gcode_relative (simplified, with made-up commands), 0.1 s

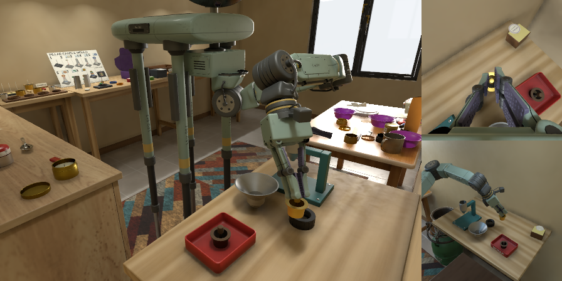R 655 -361 134, 45 -35 -82, -61 -79 0, 11. Camera 814 -797 417, -60 70 -38, 76 65 -2

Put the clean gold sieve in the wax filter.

G91 G1 X-7.8 Y15.4 Z16.2 A0.0 B0.2 C1.2 S0.2
